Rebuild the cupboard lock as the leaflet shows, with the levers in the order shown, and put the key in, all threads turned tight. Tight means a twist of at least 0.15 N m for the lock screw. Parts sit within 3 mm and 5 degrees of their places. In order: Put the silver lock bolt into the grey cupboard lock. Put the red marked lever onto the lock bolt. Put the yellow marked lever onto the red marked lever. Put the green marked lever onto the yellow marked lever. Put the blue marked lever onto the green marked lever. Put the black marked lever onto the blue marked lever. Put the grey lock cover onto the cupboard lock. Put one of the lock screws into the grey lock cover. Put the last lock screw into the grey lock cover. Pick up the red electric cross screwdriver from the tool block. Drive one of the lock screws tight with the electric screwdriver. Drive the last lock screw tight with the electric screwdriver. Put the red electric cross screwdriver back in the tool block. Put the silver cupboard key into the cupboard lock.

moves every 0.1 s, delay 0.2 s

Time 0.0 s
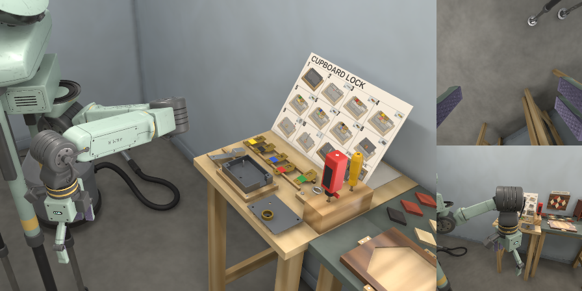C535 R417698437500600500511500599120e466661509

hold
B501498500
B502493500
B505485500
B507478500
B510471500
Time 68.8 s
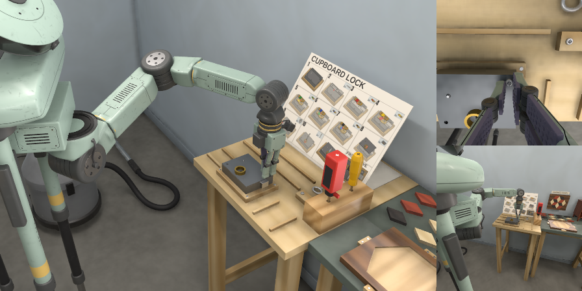C535 R534716523500600500553499415011e455658567

hold
hold
hold
R504492498
R509486495
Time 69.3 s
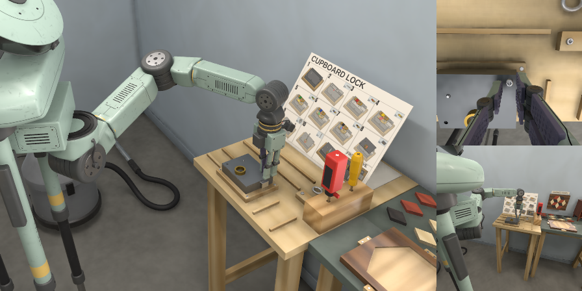C535 R534716523500600500553499415019e455658567

R520490489
R530501484
R537507481
R538508480
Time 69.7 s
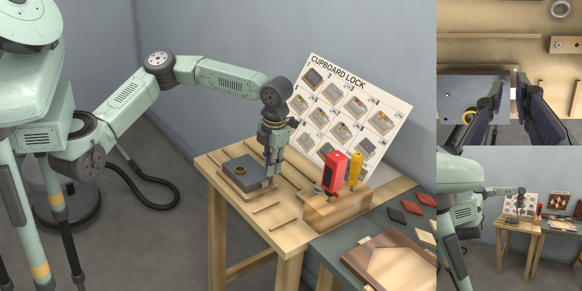C535 R539712520500600499553499415019e462657562

R534509482
R529511485
R518513491
R508513496
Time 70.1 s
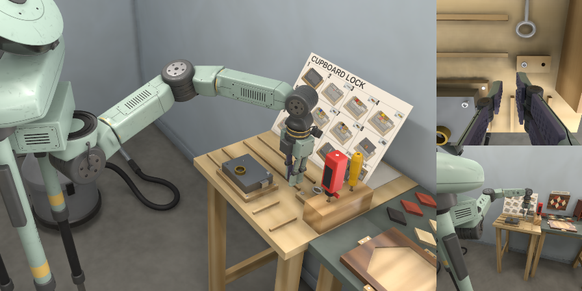C535 R554716512500600500553500415019e474661550

R502509499
R501503500
hold
hold
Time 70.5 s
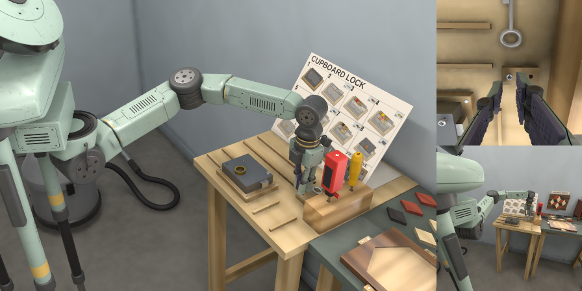C535 R558720510500600500553500415019e476663549

R501505500
R502510501
R501512501
R500509500
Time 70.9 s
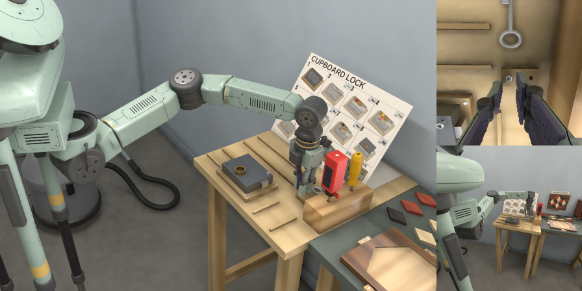C535 R558722510500600500553500415019e476664549

R500505500
hold
hold
hold
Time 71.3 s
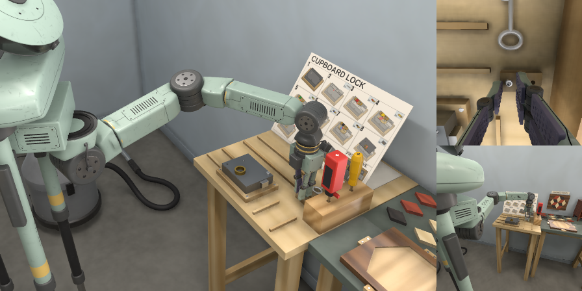C535 R558725510500600500553499415019e476665549

R500500500500500500489
hold
hold
hold
hold
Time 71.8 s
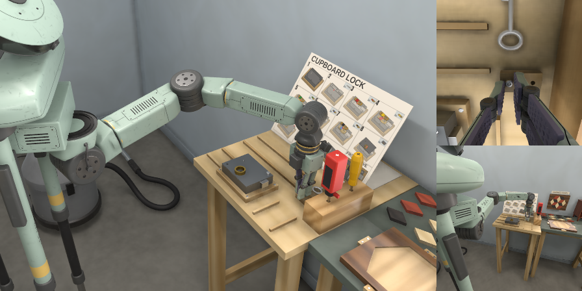C535 R558725510500600500553499415010e476665549

hold
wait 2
R500489500
R498478501
R491470504
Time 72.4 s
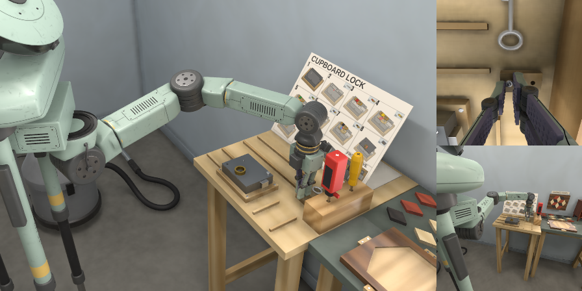C535 R558723510500600500553499415010e476665549

R482469508
R468478515
R457490520
R451498523
